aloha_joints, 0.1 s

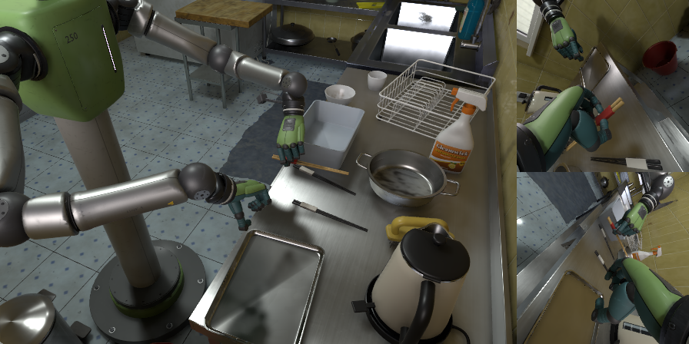R joints 55 46 -63 90 79 -48 -55, 619 -175 915, 42 -5 -91, 16 99 2, 25, tips 17 19 107, 16 74 108, 6 44 74, -10 40 66, -21 39 60. L joints 54 23 -51 68 80 -68 -71, 641 79 894, 25 -3 -97, 5 100 -2, 5, tips 18 -32 106, 18 -60 108, 6 -45 64, -10 -42 57, -22 -42 52. Camera 817 -720 1564, -25 71 -65, 95 32 -2
[0.947, 0.403, -0.886, 1.194, 1.399, -1.180, -1.232, 0.05, 0.018, -0.032, 0.106, 0.018, -0.060, 0.108, 0.006, -0.045, 0.064, -0.010, -0.042, 0.057, -0.022, -0.042, 0.052, 0.963, 0.800, -1.101, 1.579, 1.386, -0.830, -0.966, 0.26, 0.017, 0.019, 0.107, 0.016, 0.074, 0.108, 0.006, 0.044, 0.074, -0.010, 0.040, 0.066, -0.021, 0.039, 0.060]

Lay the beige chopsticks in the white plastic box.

[0.941, 0.457, -0.885, 1.279, 1.326, -1.127, -1.035, 0.00, 0.017, -0.034, 0.105, 0.019, -0.054, 0.105, 0.006, -0.045, 0.064, -0.011, -0.042, 0.056, -0.021, -0.041, 0.052, 0.963, 0.800, -1.101, 1.579, 1.385, -0.831, -0.965, 0.26, 0.016, 0.019, 0.107, 0.017, 0.075, 0.108, 0.006, 0.044, 0.074, -0.010, 0.040, 0.066, -0.021, 0.039, 0.059]
